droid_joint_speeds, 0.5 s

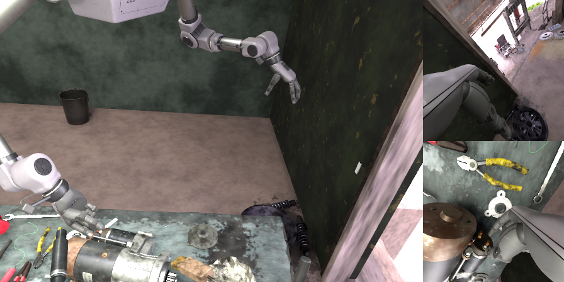R joints -49 33 85 -74 17 -73, 193 -387 39, 92 19 -35, -38 15 -91, 12, tips 13 26 125, 22 63 126, 5 43 75, -11 40 67, -27 38 60. L joints -13 33 114 24 -62 15, 428 404 188, 0 0 -100, -100 0 0, 96, tips 15 12 123, 26 -105 124, 5 -106 125, -16 -106 122, -40 -102 103. Torso joints 623. Base. Camera 670 -751 706, -35 76 -55, 88 46 7

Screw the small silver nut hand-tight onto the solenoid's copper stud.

[-0.04, 0.06, 0.08, -0.06, -0.03, 0.12, 0.93, 0.001, 0.003, 0.001, 0.000, 0.000, 0.000, 0.000, 0.000, 0.000, 0.000, 0.000, 0.000, 0.000, 0.000, 0.000, 0.00, 0.01, 0.00, 0.00, 0.00, 0.00, 0.00, 0.000, 0.000, 0.000, 0.000, 0.000, 0.000, 0.000, 0.000, 0.000, 0.000, 0.000, 0.000, 0.000, 0.000, 0.000, 0.000, 0.000, 0.000, 0.000]
